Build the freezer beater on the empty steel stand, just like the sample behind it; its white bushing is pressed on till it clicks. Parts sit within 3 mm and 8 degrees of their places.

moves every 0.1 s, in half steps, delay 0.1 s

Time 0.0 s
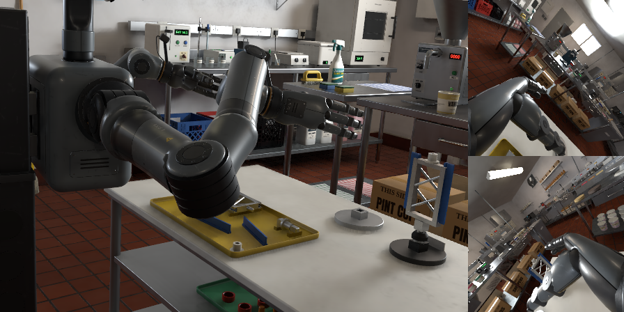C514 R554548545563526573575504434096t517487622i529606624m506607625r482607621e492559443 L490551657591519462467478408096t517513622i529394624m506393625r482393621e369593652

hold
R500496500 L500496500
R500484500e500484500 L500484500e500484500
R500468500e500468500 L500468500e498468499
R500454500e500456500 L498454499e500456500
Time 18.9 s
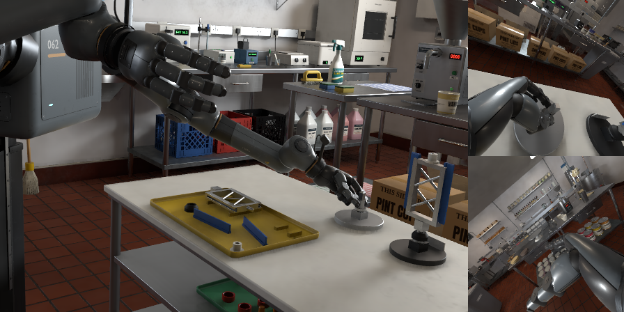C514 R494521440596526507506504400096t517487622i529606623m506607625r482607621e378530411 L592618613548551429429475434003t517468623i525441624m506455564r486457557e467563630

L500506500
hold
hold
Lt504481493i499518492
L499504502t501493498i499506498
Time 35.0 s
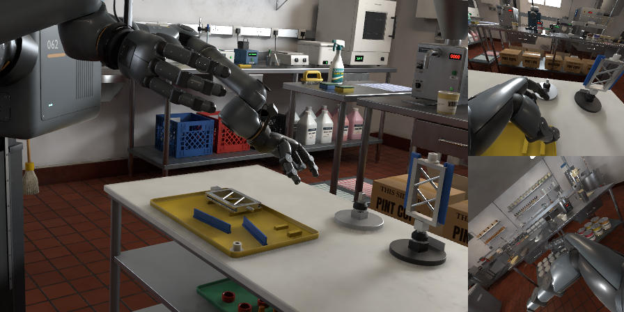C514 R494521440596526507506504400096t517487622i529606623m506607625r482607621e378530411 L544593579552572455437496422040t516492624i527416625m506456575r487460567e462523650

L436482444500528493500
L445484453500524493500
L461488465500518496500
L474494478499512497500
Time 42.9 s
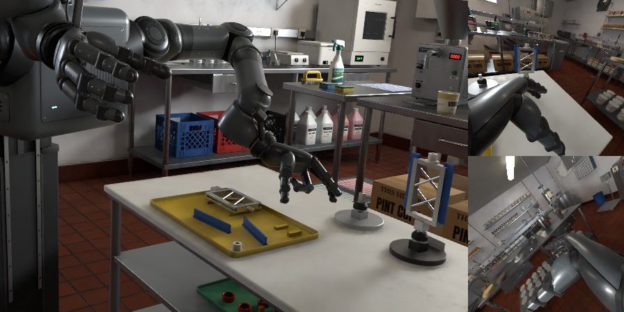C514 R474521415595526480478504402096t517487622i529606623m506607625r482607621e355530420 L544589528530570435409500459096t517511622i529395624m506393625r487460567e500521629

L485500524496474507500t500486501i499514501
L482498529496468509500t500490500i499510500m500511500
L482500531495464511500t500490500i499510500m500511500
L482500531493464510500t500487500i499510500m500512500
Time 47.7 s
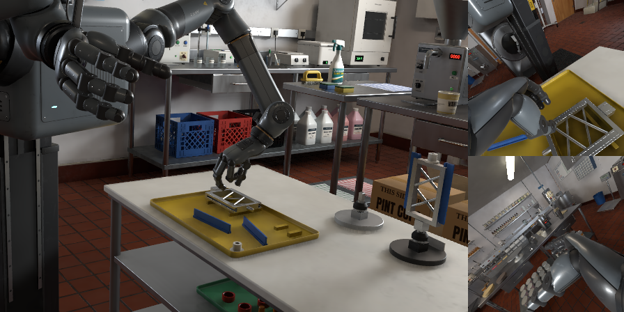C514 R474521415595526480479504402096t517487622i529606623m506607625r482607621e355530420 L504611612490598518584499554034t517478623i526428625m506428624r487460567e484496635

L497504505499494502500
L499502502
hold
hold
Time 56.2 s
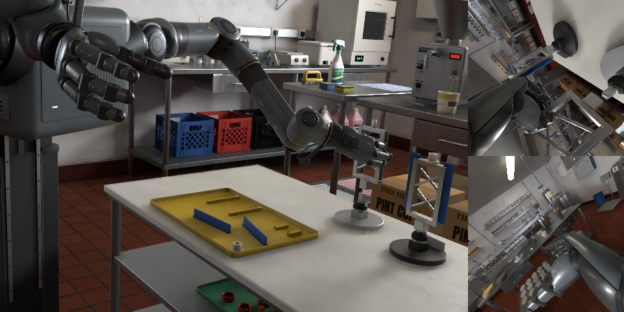C514 R475521415595526480478504402096t517487622i529606623m506607625r482607621e355530420 L598583602575522563439486578007t518463622i525439624m506440624r486457556e490519637

hold
hold
hold
hold
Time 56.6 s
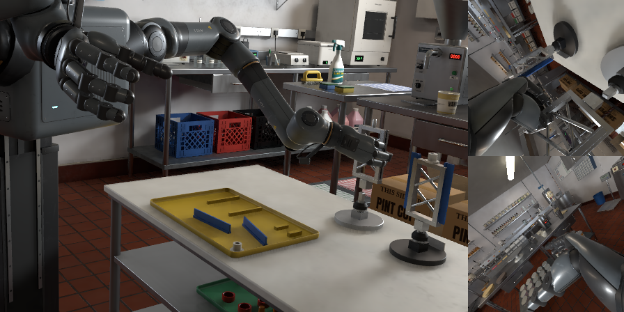C514 R475521415595526480478504402096t517487622i529606623m506607625r482607621e355530420 L598583602575522563439486578007t518463622i525439624m506440624r486457556e490518637

L497496501503498499500
L497498501503496499500
L497500501
L497500501503498499500
L496498502503498499500
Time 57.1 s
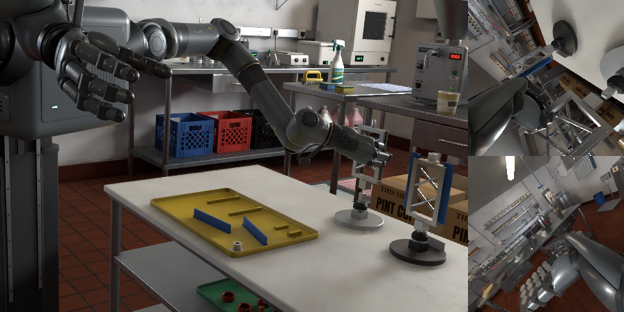C514 R475521415595526480478504402096t517487622i529606623m506607625r482607621e355530420 L598584602573521564437486576007t517463622i525439624m506440624r486457556e490520637

L496498500503498499500
L496498500503498499500t497475488m500509496
hold
L497498501500498500500
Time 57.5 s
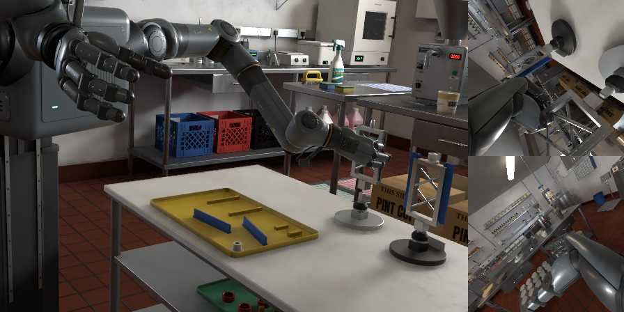C514 R475521415595526480478504402096t517487622i529606623m506607625r482607621e355530420 L597584603573520566436486575007t517463622i525439624m506440624r486457556e490520637

hold
L498496499
hold
hold
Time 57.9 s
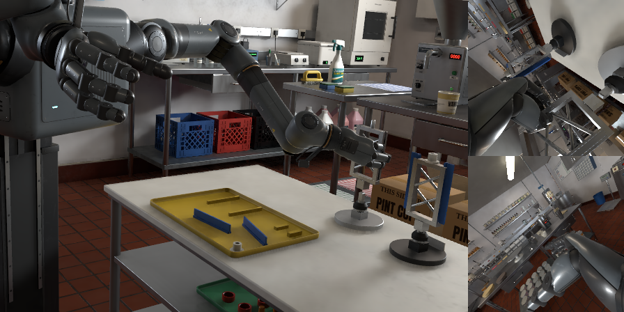C514 R475521415595526480478504402096t517487622i529606623m506607625r482607621e355530420 L597584603572520566435486575007t517463622i525439624m506440624r486457556e490521637

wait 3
L498496499503498499500
L498498499
L498500499503498499500
L497498501501496498500
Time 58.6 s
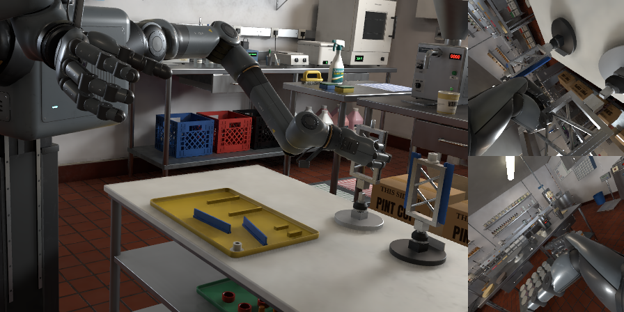C514 R475521415595526480478504402096t517487622i529606623m506607625r482607621e355530420 L597584603572520567434486574007t517463622i525439624m506440624r486457556e490522637

L498498499
L498498499501496498500
hold
L498498499500496500500
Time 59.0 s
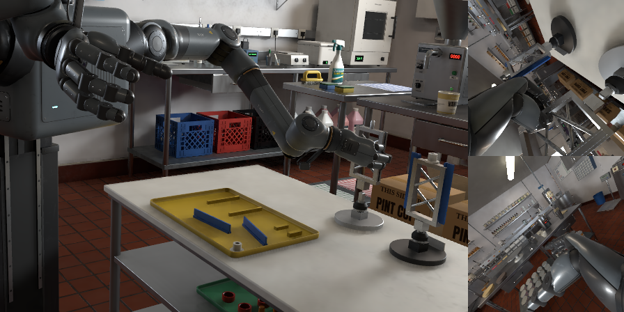C514 R475521415595526480478504402096t517487622i529606623m506607625r482607621e355530420 L597584603570519569432487573007t517463622i525439624m506440624r486457556e491523637

L498498499
L498498499503498499500
L498498499503498499500
hold
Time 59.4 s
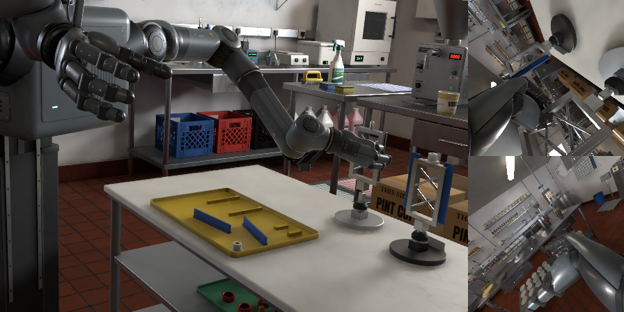C514 R475521415595526480478504402096t517487622i529606623m506607625r482607621e355530420 L597585603569519570431488571007t516463622i525439624m506440624r486457556e491524637

hold
hold
hold
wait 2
L498504499
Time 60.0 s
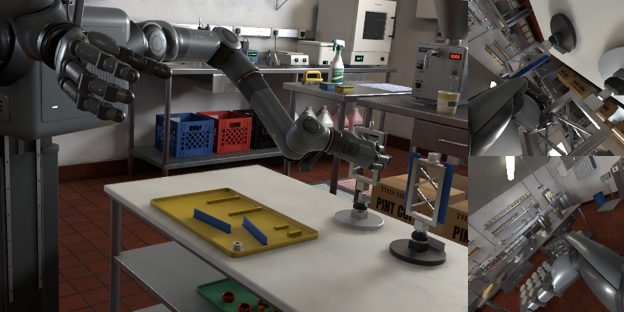C514 R475521415595526480478504402096t517487622i529606623m506607625r482607621e355530420 L597585603568518571430488571007t516463622i525439624m506440624r486457556e491525636

L501510498
L501512498
L500508500
L497506498
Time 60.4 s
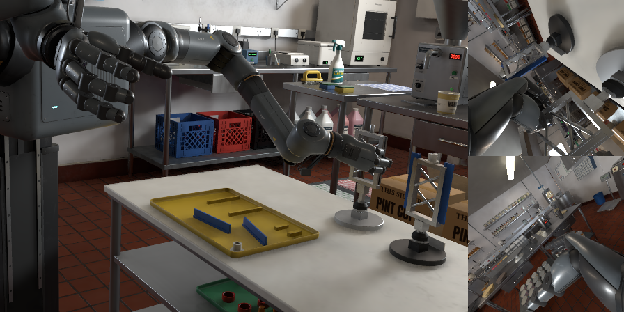C514 R475521415595526480478504402096t517487622i529606623m506607625r482607621e355530420 L598588603568518571430488571007t516463622i525439624m506440624r486457556e491527636

L496504500t499476489i499517494m500510496
hold
hold
L500496500
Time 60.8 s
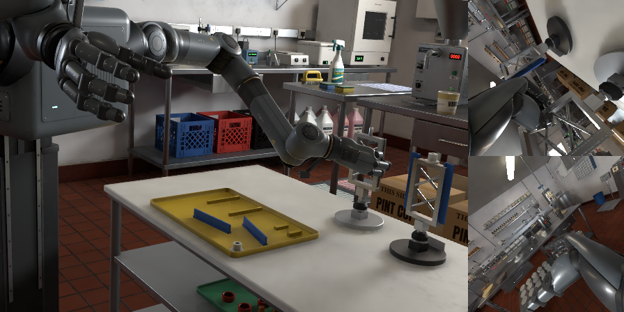C514 R475521415595526480478504402096t517487622i529606623m506607625r482607621e355530420 L597589602568518571430488571007t516463622i525439624m506440624r486457556e491528636

hold
hold
L498502499501500498500
L497508501
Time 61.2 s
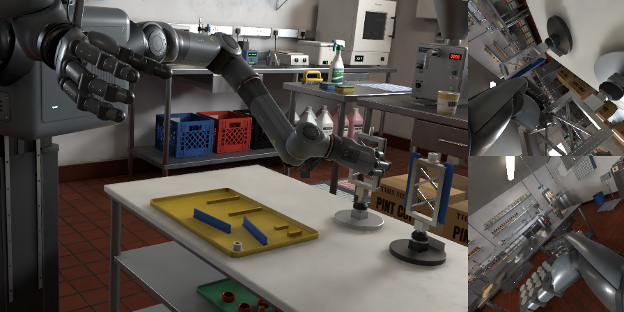C514 R475521415595526480478504402096t517487622i529606623m506607625r482607621e355530420 L598589602569518571430488571007t516463622i525439624m506440624r486457556e491529636

L497510501
L498508499500500500500
L498506499
L497504501500500500500
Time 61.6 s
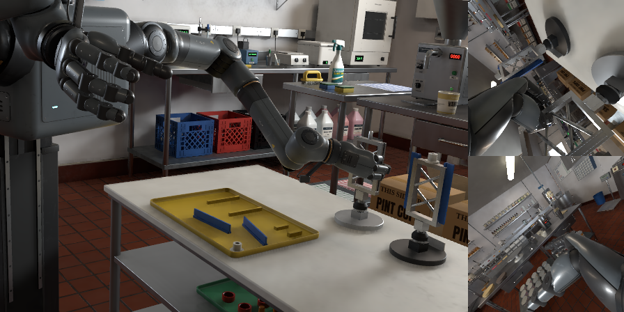C514 R475521415595526480478504402096t517487622i529606623m506607625r482607621e355530420 L598592603568518571430489571007t516463622i525439624m506440624r486457556e491531636

hold
hold
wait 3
L498500499500500500500t499487495i499509497m500505498
Lt501500500i500501500m500501500
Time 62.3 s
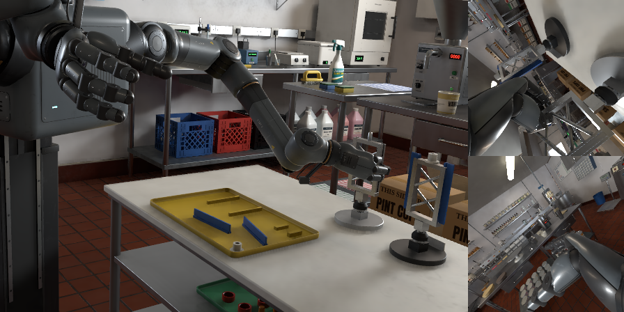C514 R474521415595526480478504402096t517487622i529606623m506607625r482607621e355530420 L597592603569518570430490571007t516463622i525439624m506440624r486457556e491531636

L497500498t500501500i500499500m500499500
L497500498t500501500i500498500m500498500
L497500498t499501500i500498500m500497500
L495500497t499502500i500497500m500497500
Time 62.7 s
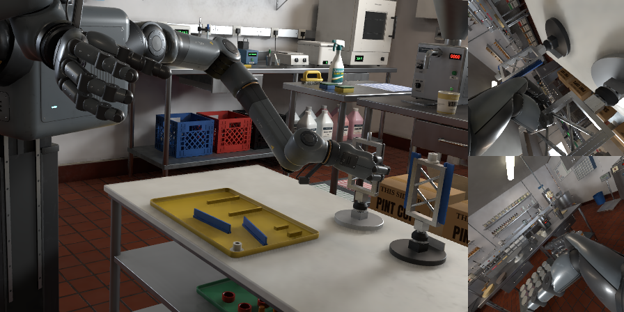C514 R474521415595526480478504402096t517487622i529606623m506607625r482607621e355530420 L597592602569518570430490571012t517466623i525437625m506438624r486457556e491531636

L484496485t500510500i501492500m500492500r500501504
L471492472t500516501i501487500m500487500r500501505
L461488458501502503500t500514501r500501505
L456488450500504507500m500493500r500501506
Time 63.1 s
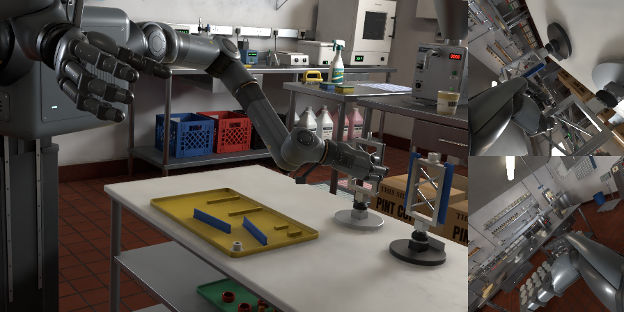C514 R474521415595526480478504402096t517487622i529606623m506607625r482607621e355530420 L594591599569518570430490571028t517474623i526429625m506430624r487458559e491531636

L459486445501508517500t500504500r500501505
L463486443500510529500r500501504
L469484442500510533500
L470486443499512535500r500500501
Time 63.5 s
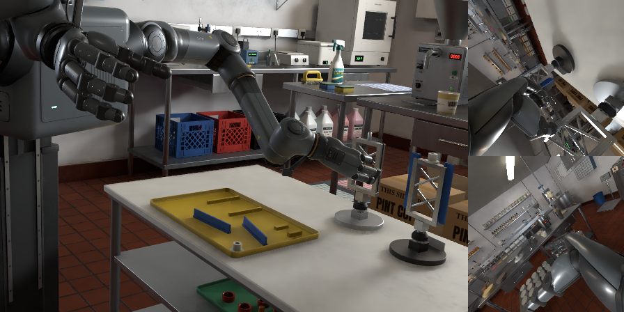C514 R474521415595526480478504402096t517487622i529606623m506607625r482607621e355530420 L585589588570527567436481574043t516483624i526423625m506423624r487460565e491526636

L470486443499512535500
L471486445499512535500
L470488447499512535500
L469488452499512535500
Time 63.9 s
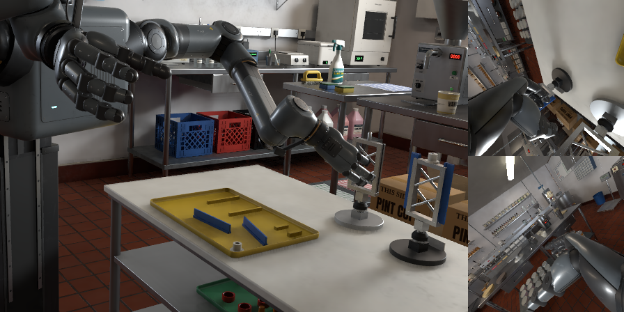C514 R474521415595526480478504402096t517487622i529606623m506607625r482607621e355530420 L578587575566544561450466580044t516483623i526423625m506423624r487460566e493520635

L469490456499510535500
L468490460499510535500
L468492465498512537500
L466494468498512537500
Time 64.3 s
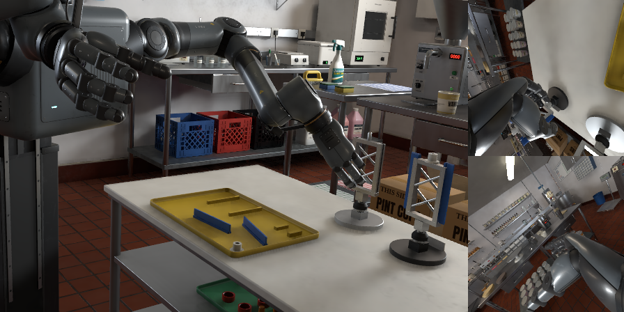C514 R474521415595526480478504402096t517487622i529606623m506607625r482607621e355530420 L571585565558560555467455583044t516483623i526423625m506423624r487460566e495517633

L465494473501510536500
L463494476501510536500
L461496482498512537500
L462498485498512537500
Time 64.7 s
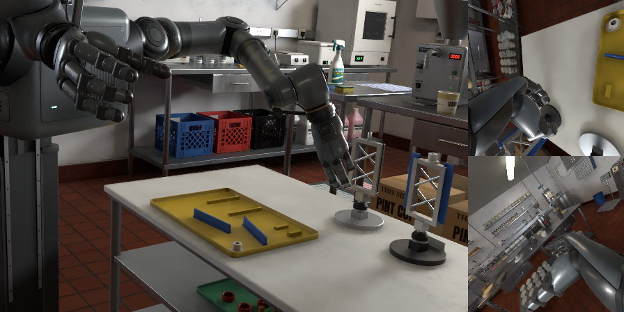C514 R474521415595526480478504402096t517487622i529606623m506607625r482607621e355530420 L562584559543575550491449585044t516483623i526423625m506423624r487460566e498516630

L463498488501510536500
L461498487501510536500
L462500489501512536500
L460502491499512535500
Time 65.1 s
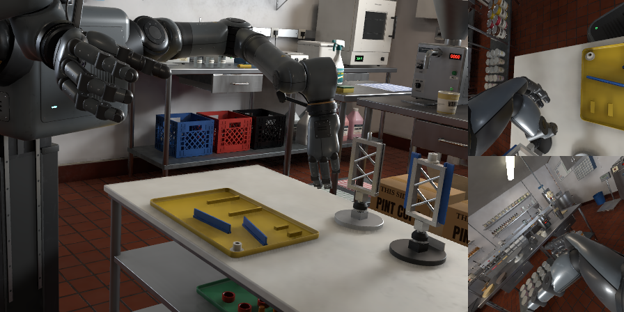C514 R474521415595526480478504402096t517487622i529606623m506607625r482607621e355530420 L554584556528584547509449585044t516483623i526423625m506423624r487460566e500517628

L459506493499510535500
L458510494501510536500
L458516502501512536500
L456520505501512536500
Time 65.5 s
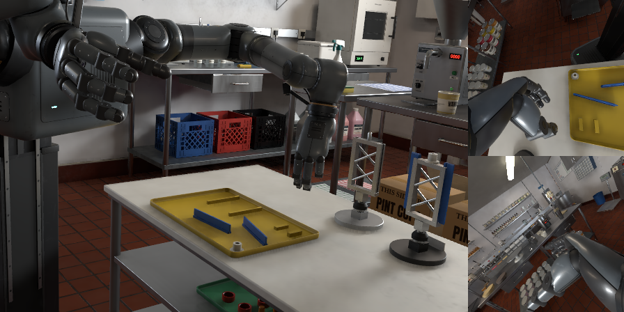C514 R474521415595526480478504402096t517487622i529606623m506607625r482607621e355530420 L543586554507589545533455583044t516483623i526423625m506423624r487460566e503522625

L454526508499510535500
L455532511499510535500e505518492
Re500500500 L453536517501512536500e505520492
L451542521501512536500
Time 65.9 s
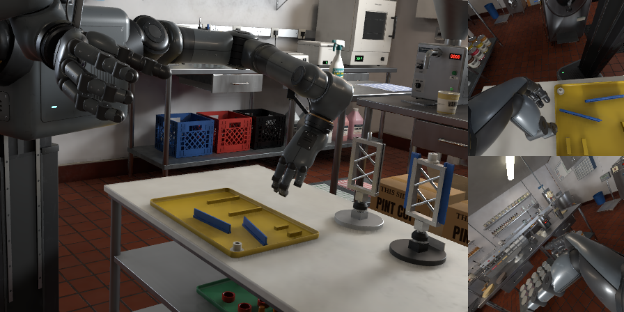C514 R474520415595526480478504402096t517487622i529606623m506607625r482607621e355529420 L532592557487588545550466580044t516483623i526423625m506423624r487460566e504525623

L452548523501512536500
L451550528499512535500
L447554530499512535500
L447554530502512534500
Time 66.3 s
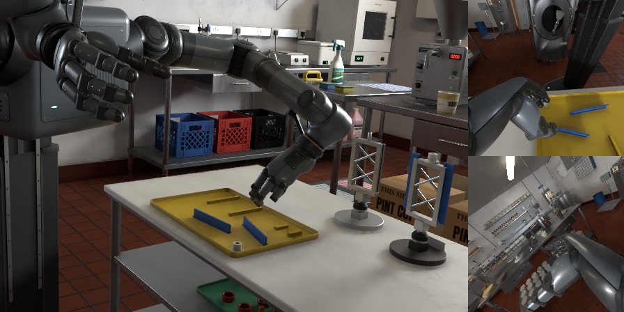C514 R474521415595526480478504402096t517487622i529606623m506607625r482607621e355530420 L521602562469582547565482574044t516483623i526423625m506423624r487460566e504533622

L453548525501510532500
L460542522500508526500
L470530517500506519500
L481520511501504513500
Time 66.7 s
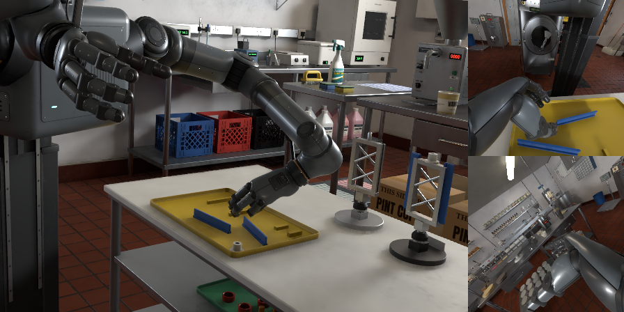C514 R474521415595526480478504402096t517487622i529606623m506607625r482607621e355530420 L511612568455574550572497569044t516483623i526423625m506423624r487460566e503540621

L492510505500502507500
hold
L500500500
hold
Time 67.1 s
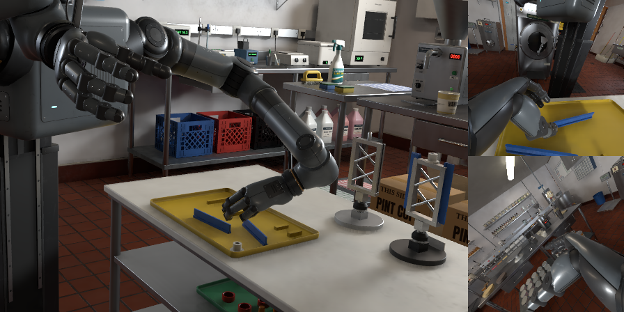C514 R474521415595526480478504402096t517487622i529606623m506607625r482607621e355530420 L509614569452572551573500568044t516483623i526423625m506423624r487460566e503542620

hold
hold
hold
L503502499
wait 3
